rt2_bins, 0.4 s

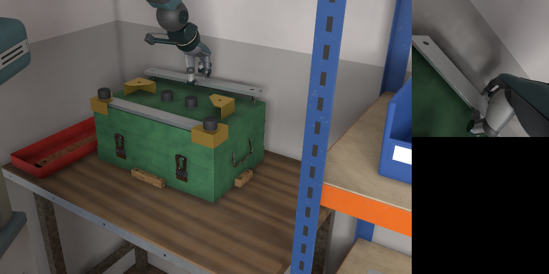R 593 -336 190, -4 -9 -99, 90 -43 0, 20, tips 17 23 107, 18 69 108, 6 45 62. Base. Camera -583 -465 634, 88 9 -46, 9 -100 -1

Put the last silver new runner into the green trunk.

0 128 127 125 128 128 128 242 128 128 128 128 128 128 128 128 128 128 128 128
